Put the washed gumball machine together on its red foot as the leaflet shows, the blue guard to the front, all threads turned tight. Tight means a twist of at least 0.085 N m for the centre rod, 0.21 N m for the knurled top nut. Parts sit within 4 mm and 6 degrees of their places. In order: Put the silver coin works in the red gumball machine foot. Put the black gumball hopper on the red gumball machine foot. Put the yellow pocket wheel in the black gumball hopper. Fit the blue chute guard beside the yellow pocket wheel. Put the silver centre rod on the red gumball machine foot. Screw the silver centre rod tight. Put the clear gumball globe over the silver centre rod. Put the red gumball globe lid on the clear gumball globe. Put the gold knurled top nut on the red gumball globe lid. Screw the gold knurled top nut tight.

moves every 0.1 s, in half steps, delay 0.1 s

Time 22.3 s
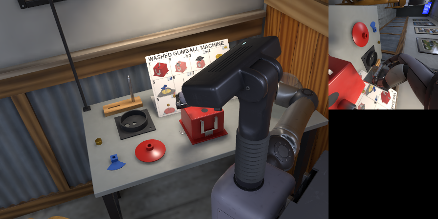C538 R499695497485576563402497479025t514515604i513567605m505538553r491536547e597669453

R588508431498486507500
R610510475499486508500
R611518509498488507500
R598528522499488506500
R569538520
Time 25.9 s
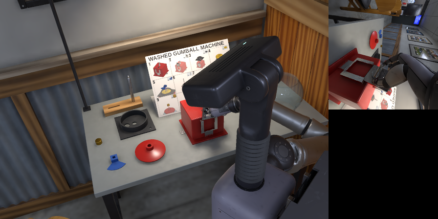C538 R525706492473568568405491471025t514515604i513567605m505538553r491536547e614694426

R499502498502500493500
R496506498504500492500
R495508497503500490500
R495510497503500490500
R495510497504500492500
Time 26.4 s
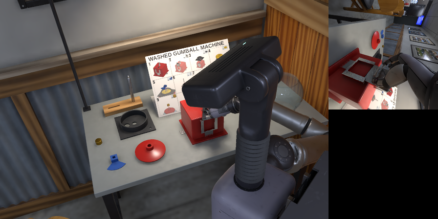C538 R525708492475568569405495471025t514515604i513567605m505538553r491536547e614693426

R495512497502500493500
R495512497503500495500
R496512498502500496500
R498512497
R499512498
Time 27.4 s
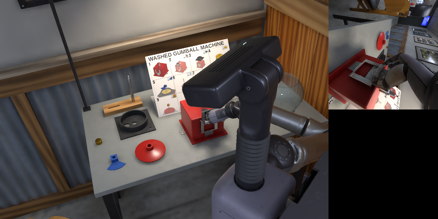C538 R524714492479568570404501471025t514515604i513567605m505538553r491536547e614692427

R499512498
R499512498
R499512498
R499512498
R499512498
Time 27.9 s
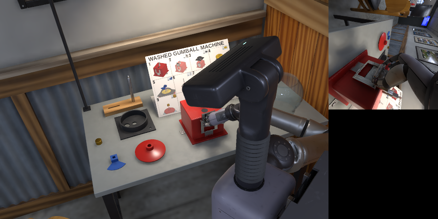C538 R524717492479568570404501471025t514515604i513567605m505538553r491536547e614692426

R499514498
R499514498
R499514498
R497512500
R499512498
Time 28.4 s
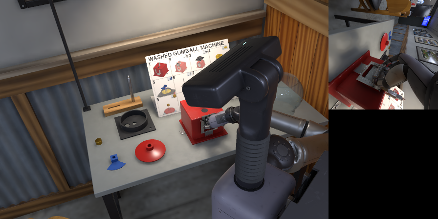C538 R524720492479568570404501471025t514515604i513567605m505538553r491536547e615692426

R499510498
hold
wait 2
Rt501520496i501479496
R498498501t500506499i500494499
Rt500499500i500501500e497506500
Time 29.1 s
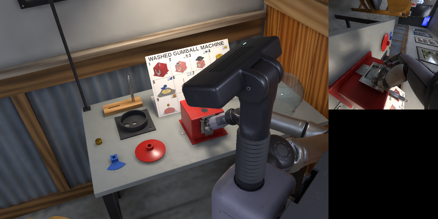C538 R525722492479568570404500471025t513515604i513567605m505538553r491536547e615692426

R498496501t501498500i501502500
R497496500t501497500i501503500
R497494500t500495500i500504500
R499488498t499485500i500513500m500499504r500499504
R499478498t499479499i500517499m500500505
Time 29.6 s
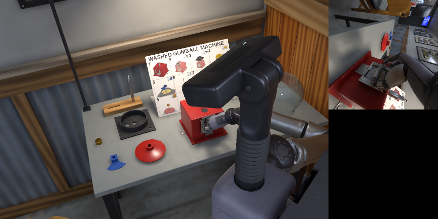C538 R524721492479568570404500471032t514510604i513572605m505538553r491536547e614693426

R499464498t499481498i500514498m500500505r500499504
R497454500m500500505r500499504
R497448500t500495499m500499504r500499504
R497452500m500499504
R497466500r500499502
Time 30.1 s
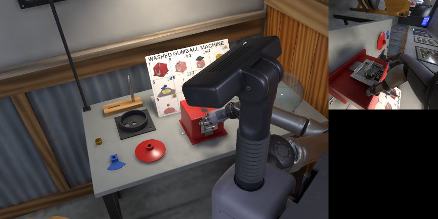C538 R525713492479568570404501471061t513489603i513588604m505537560r491534554e614692427

hold
hold
hold
R499500498
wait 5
Rm500500503r500500501
Ri502501501m499503517r500499510
Ri503501501m498521536r499507531
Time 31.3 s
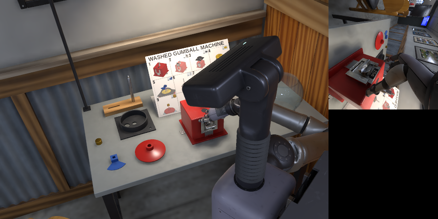C538 R524710492479568570404501471061t513489603i513589603m505536563r491534555e614692427

Ri504500501m498541539r498535545
Rm499549526r498550538
Rm500533509r499549518
Rm500518500r500526502
Rm500508500r500514498
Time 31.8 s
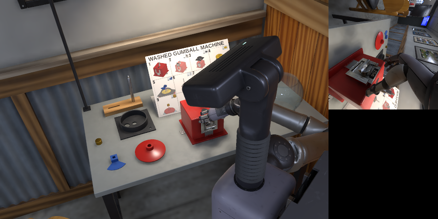C538 R524710492479568570404501471081t513489603i517589604m503582606r489576604e614692427

hold
R496486498497504500500t500513501i500492501m500489500r500494499
R491462502494510499500t500517502i500488501m500488500r500489499
R475440507490516500500i500487501m500489500
R451428513486524501500t500512500i500489500m500488500r500489500
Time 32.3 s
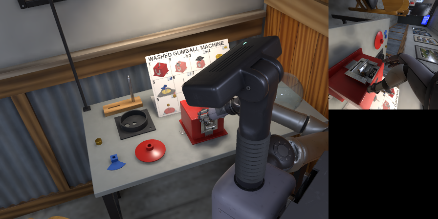C538 R524708492480569569404500473070t513498604i517582606m503580605r490582602e614691428

R422436520480534503500t500511500i500489500m500488500r500487500
R393456528475544507500t500504500i500490500m500489500r500488500
R373480533472552509500t500507500i500497500m500499500r500494500
R366500534470558513500t500501500i500498500m500497500r500498500
R369516534470560516500t500506499i500496499m500497499r500499500
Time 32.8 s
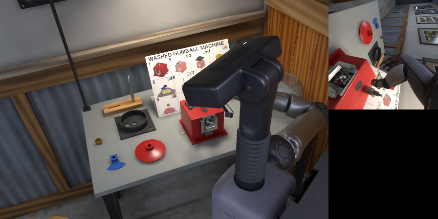C538 R509698497495579561400495498043t513511605i517567606m503566606r490566602e603676448

R376526533470562521500t501516497i500488498m500492499
R382532531471562525500t500504499i500497499m500498499
R387538530474562528500t499497500i500502500m500501500
R387540530478560530500
R387544530481560530500i500503501
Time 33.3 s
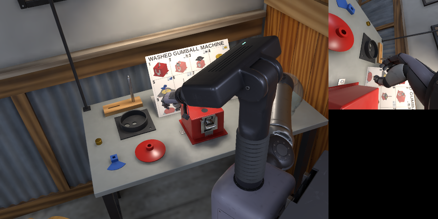C538 R483703503506590542411486543030t513520604i517561604m503563605r490565602e575656463

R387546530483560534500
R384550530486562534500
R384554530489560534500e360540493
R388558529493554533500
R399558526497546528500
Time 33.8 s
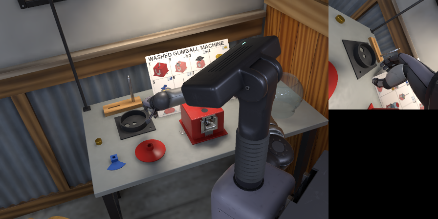C538 R459713510500596529442476578037t512515604i517564605m503564605r490565602e545657465

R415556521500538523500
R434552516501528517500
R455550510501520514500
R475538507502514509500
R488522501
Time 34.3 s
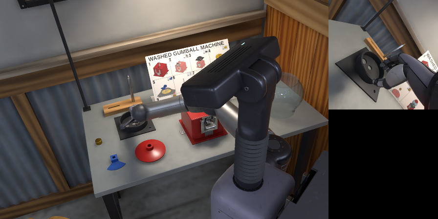C538 R441724514492596529469471590037t512515604i517564605m503564605r490565602e522668459

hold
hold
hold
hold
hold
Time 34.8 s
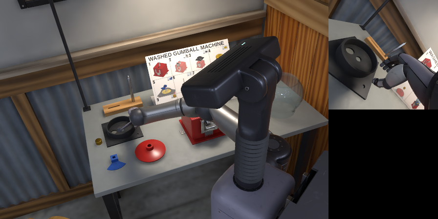C538 R439727515491595529473469591037t512515604i517564605m503564605r490565602e519670457

hold
hold
R502496499
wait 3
R499488496500492500500
R498480494500484500500
R495472494500474500500
R495470494500468500500
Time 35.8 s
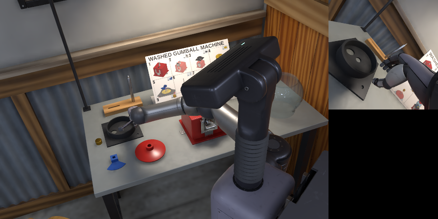C538 R439726515490595529468469590037t512515604i517564605m503564605r490565602e520669458

R495470494500462500500
R494468492500460500500e539488518
R491472492500458500500
R488474491500456500500
R489490493500456500500
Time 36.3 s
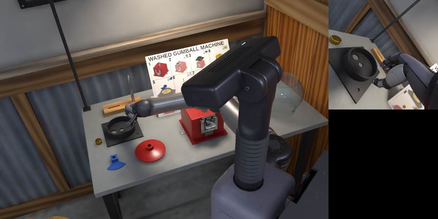C538 R437720513483595525444470577037t512515604i517564605m503564605r490565602e527666462

R491506492498456501500
R496520495498458501500
R498526497500460503500
R498524497501462502500
R500524497501468502500
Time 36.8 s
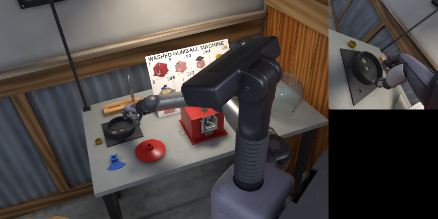C538 R436722512475595518423470557037t512515604i517564605m503564605r490565602e531667463

R500522497503474500500
R502520499500480500500
R502512499500486500500
hold
R500500497
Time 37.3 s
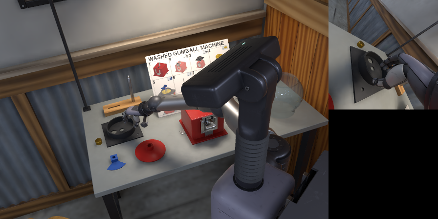C538 R436727512472595513415469543037t512515604i517564605m503564605r490565602e531673463

hold
hold
hold
R499512498t500505500i500495500m500496500r500495500
R499524498502500499500
R498536497i500495500m500496500r500495500
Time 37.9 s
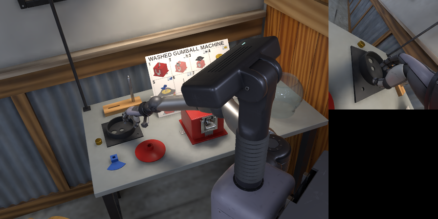C538 R436728512472595513415469543034t512516604i517562605m503563605r490563602e531673463

R499538496503500500500t500504500i500494500m500496500r500495500
R500536497i500494500m500496500r500495500
R500532497t500503501i500494500m500496501r500495500
R500526497t500503501i500494500m500496501r500495500
R500520497t500504500i500494500m500495500r500495500
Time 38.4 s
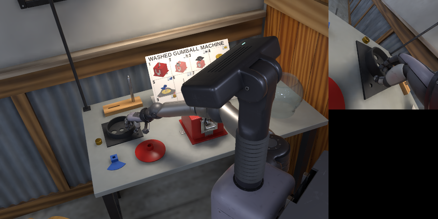C538 R435736512472595514415469542021t512521605i517554606m503557605r490556602e529678462

R500512497t500505500i500494500m500494500r500495500
Rt500506500i500494500m500494500r500495500
Rt500505500i500494500m500495500r500495500
Rt500506500i500499500m500494500r500495500
Rt500506499i500500499m500494499r500495500
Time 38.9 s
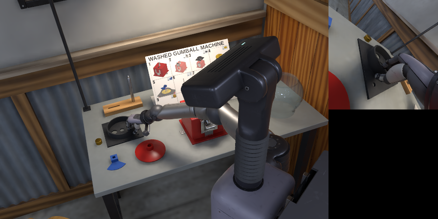C538 R435738512472595514415469542007t513528605i517546606m503549606r489549602e528680461

Rt500504500m500494500
Rt500507498i500495499m500499499r500498499
Rt502519493i499487496m500497498r501496498
Rt504530484i499481492m501494495r501494498
Rt504532482i499480490m501492495r501494497
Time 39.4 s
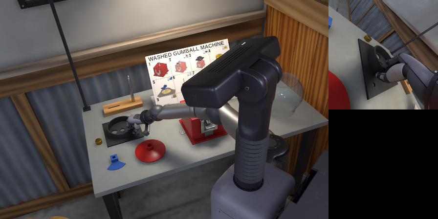C538 R435738512472595514415469542000t513532605i517545606m503544605r489547603e528680461

Rt504532482i499480490m501491496
Rt504530483i499479490r501493497
Rr501495498
hold
R500488497
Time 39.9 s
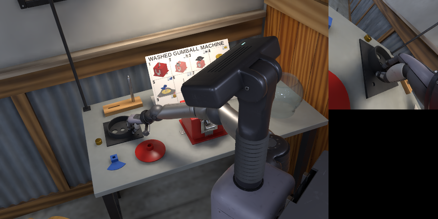C538 R435738512473595514415469542000t514533604i518544606m505543605r490546602e528680461

R500474497501500504500t502528485i498481490m499494496r500496498
R509456493502496509500t501522490i498484493m498496498r500497499
R525442483503488510500t501526488i498483492m499495497
R545434470502478509500t502529485i498481491m499494497r500496498
R562430456501468504500t502532482i497479489m500493496r500495498
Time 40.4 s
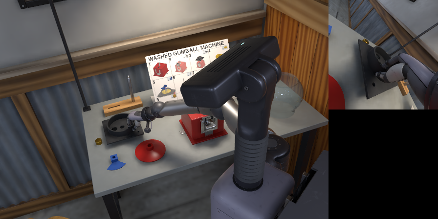C538 R437732511469594514415466539000t514532605i519544606m504543605r490546602e532676463

R572428446500462503500e614498520
R577430442500456503500
R575432444500452503500
R572436446501450502500
R567438450501450502500
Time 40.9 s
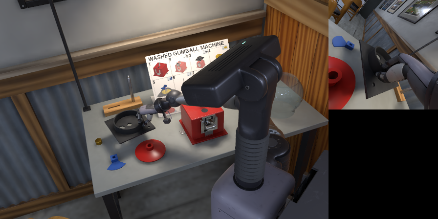C538 R452718501465593504408465514000t514532604i518544606m502543604r489546602e554674467

R565442449501450502500
R564444452498450501500
R563446453498450501500
R561448455498452501500
R559448456500452500500
